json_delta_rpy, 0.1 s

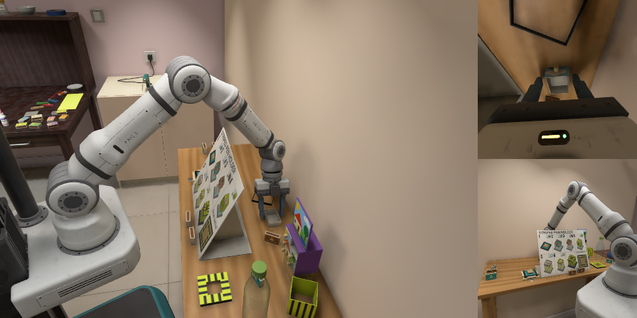R 602 -157 26, -14 -31 -94, 92 -39 -1, 60. Base. Camera 90 -715 734, 46 70 -55, 84 -54 3

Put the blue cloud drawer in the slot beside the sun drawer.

{}
